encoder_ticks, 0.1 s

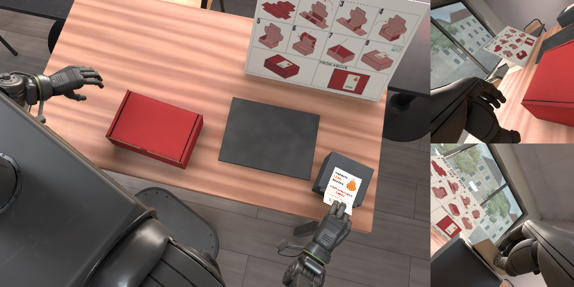R joints -12 44 -34 66 54 56 -10, 412 -392 895, 84 -2 -55, 55 10 83, 0, tips 13 37 103, 20 47 105, 5 46 104, -8 34 50, -18 34 45. L joints -59 48 5 119 -35 0 67, 266 300 942, 32 -13 -94, -87 35 -34, 47, tips 13 -10 105, 18 -69 105, 3 -69 105, -11 -69 102, -23 -70 92. Torso joints 926. Base. Camera 138 -223 1812, 23 19 -95, 61 -80 -1
1914,2550,1660,2801,2658,2683,1937,0,13,37,103,20,47,105,5,46,104,-8,34,50,-18,34,45,1379,2589,2104,3403,1655,2054,2811,47,13,-10,105,18,-69,105,3,-69,105,-11,-69,102,-23,-70,92,926,0,0,2048

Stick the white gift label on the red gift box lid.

1825,2607,1709,2924,2704,2670,1890,0,14,43,101,19,42,102,5,43,103,-8,35,48,-18,34,44,1379,2590,2104,3402,1655,2053,2811,47,13,-9,105,18,-70,105,3,-69,105,-10,-68,102,-23,-70,92,926,0,0,2048
